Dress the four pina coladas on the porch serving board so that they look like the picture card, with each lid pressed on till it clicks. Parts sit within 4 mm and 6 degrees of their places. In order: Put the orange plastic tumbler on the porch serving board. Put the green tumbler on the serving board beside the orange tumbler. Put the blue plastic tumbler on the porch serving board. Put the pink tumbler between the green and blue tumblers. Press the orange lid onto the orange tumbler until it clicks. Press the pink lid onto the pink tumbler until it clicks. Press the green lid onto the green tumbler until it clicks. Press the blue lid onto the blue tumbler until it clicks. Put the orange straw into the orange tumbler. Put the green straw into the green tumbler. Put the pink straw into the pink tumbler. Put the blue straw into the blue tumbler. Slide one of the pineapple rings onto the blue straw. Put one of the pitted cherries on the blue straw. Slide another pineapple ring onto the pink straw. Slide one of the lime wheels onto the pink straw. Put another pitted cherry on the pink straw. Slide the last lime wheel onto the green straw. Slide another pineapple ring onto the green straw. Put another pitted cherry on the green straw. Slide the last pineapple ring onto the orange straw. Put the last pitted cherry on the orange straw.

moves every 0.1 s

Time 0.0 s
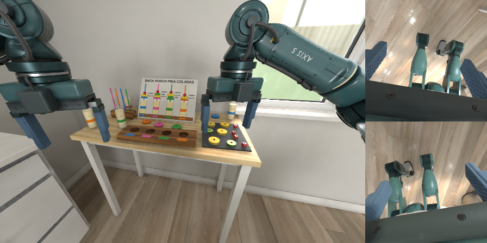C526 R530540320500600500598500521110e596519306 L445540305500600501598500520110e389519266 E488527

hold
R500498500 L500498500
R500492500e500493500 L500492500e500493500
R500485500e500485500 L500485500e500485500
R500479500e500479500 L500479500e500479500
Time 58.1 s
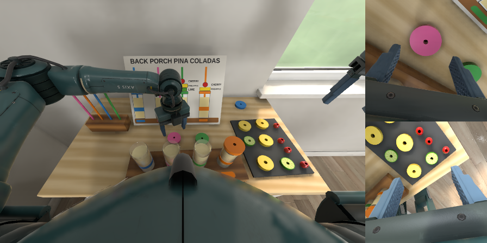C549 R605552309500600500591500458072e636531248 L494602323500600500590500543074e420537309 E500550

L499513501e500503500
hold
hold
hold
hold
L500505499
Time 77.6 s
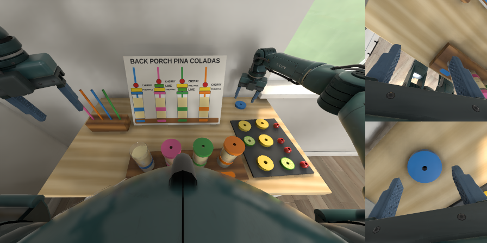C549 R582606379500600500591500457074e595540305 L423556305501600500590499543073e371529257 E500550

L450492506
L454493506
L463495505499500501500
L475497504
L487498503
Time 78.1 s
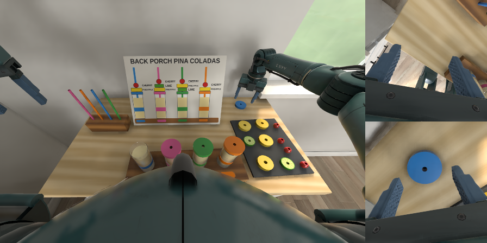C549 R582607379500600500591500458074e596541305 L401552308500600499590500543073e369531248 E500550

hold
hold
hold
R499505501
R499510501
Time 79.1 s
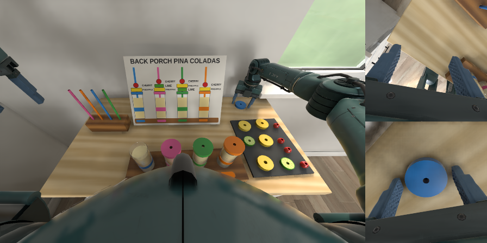C549 R582616379500600500590500457074e593545306 L400552308500600500590501543073e369531248 E500550

R500502500
hold
hold
R500500500500500500475
hold
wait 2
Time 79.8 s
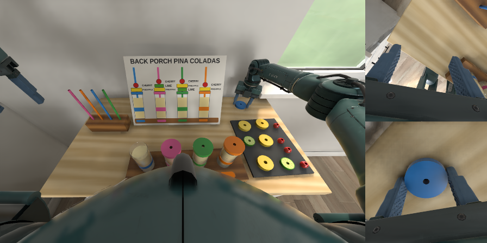C549 R582617379500600500591500457059e592546306 L400552308500600500590501543073e369531248 E500550

hold
hold
R500497500
R500491500
R500479500
R499467499
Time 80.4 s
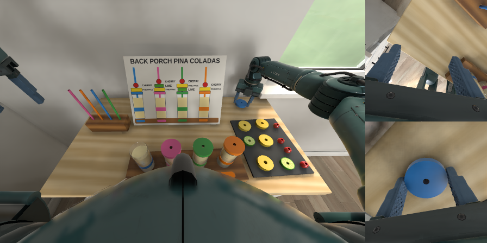C549 R582612379500600500591500458058e594544306 L400552308500600500590501543073e369531248 E500550

R497456496
R494450493
R490449488
R485452483
R479459476
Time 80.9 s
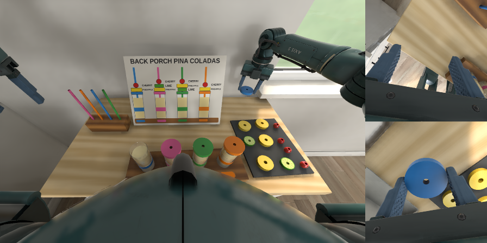C549 R577587374500600501591500458058e601531302 L400552308500600500590501543073e369531248 E500550

R474468470
R469478465
R466488461
R464495460e509493492
R462499461
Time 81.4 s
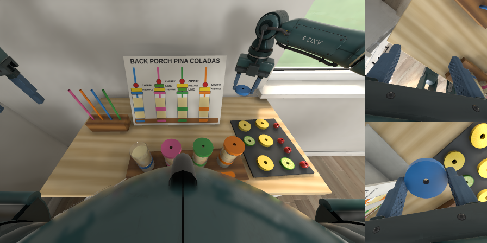C549 R561576355500600501591500458058e608526296 L400552308500600500590501543073e369531248 E500550

R460500463
R458501464
R456500466
R455500468
R455500470
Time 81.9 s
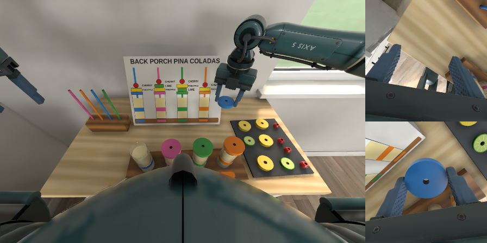C549 R539576336500600500590500457058e605524298 L400552308500600500590501543073e369531248 E500550

R454500471e474492515
R453500473500499500500
R453499475
R451499476
R451499477
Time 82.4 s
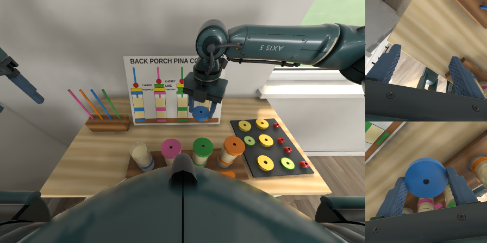C549 R514575321500600500591500458058e588520307 L400552308500600500590501543073e369531248 E500550

R450499478
R450499480
R449499481
R449499482e451495504
R449500482e450494500
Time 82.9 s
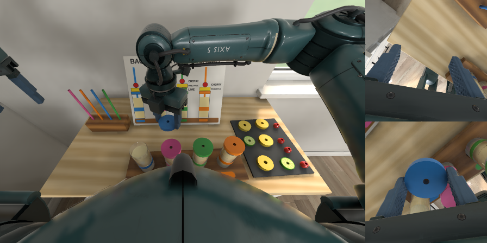C549 R487575310500600500591499458058e562518312 L400552308499600500590501543073e369531248 E500550

R449500483
R450499485
R454499487
R463499490
R475499494
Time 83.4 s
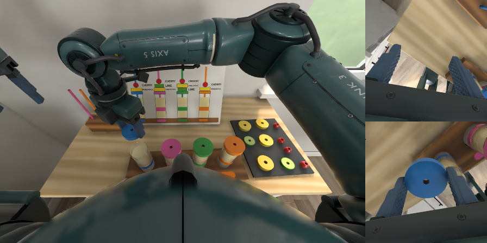C549 R462575302501600500591499458058e537518308 L400552308500600500590501543073e369530248 E500550

R487500498
hold
R500500500
hold
hold
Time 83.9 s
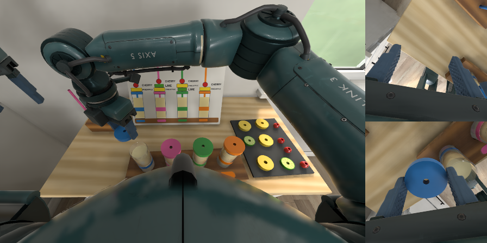C549 R459575301500600500591500458058e534518307 L400552308500600500590501543073e369530248 E500550

R505500495
R511501489
R518502482
R521502478
R518503480
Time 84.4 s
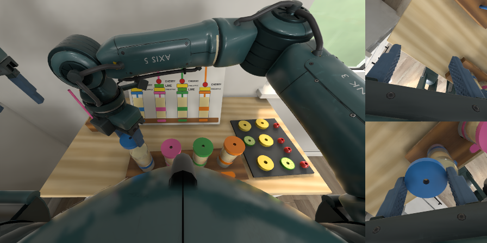C549 R466575294500600500591500458058e540517309 L400552308500600500590500543073e369530248 E500550

R513504486
R507507493
R503510498
R501511500
R500509500
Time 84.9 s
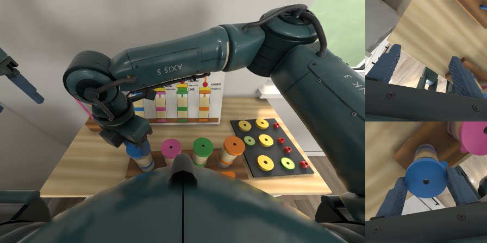C549 R469579290500600500591500458058e542518310 L400552308500600500590501543073e369530248 E500550

R499505500
hold
hold
hold
R500502500
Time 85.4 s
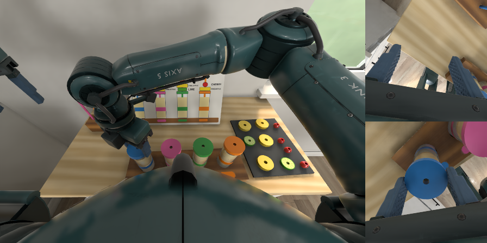C549 R469581290500600500591500458058e542519310 L400552308500600500590501543073e369530248 E500550

R500505500
R500506500
R500506500
R500506500
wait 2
R500503500
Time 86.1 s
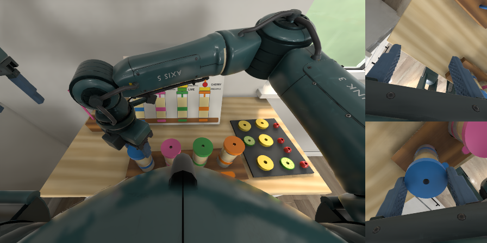C549 R469582291500600500591500458058e542519310 L400552308500600500590501543073e369530248 E500550

R500500500
R500497500
R500495500
R500495500 L500499500
R500497500
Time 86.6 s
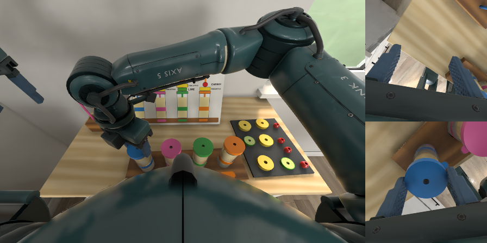C549 R469580290500600500591500458058e542519310 L400552308500600500590501543073e369530248 E500550

hold
hold
R500501500
R500504500
hold
R500501500
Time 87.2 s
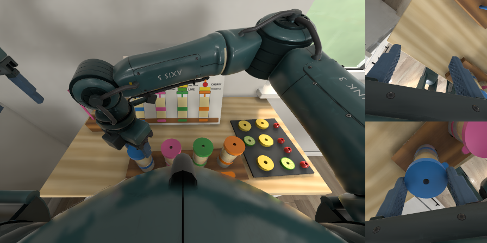C549 R469581290500600500591500458058e542519310 L400552308500600500590501543073e369530248 E500550

hold
hold
R500500500500500500516
hold
hold
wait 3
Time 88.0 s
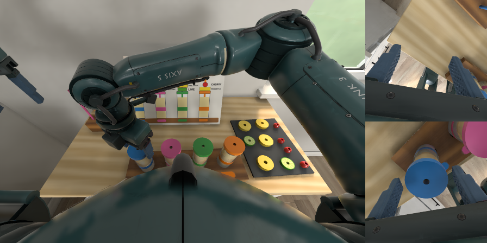C549 R469581290500600500591500458074e542519310 L400552308500600500590501543073e369530248 E500550

R500496500 L501500502500499500460
R500490500 L502501506500497500460
R505480501500500500503 L505502514500494500460
R513470501 L508504522500490500461
R526467503500500500495 L512505529500487500500
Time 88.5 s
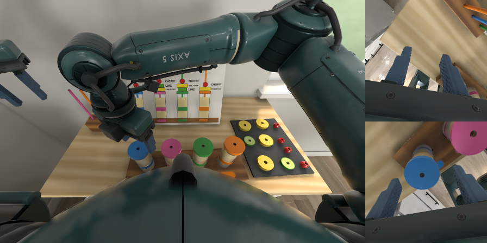C549 R472573291500600500591500458077e545515310 L402553314500600500586500551043e370529253 E500550

R539472505 L514505535501485500500e509488527
R549480506 L514506537501483500500e511489529
R554487507 L514505538501482500500
R555492507 L513506536500484500500
R555494507 L512505532500486500500
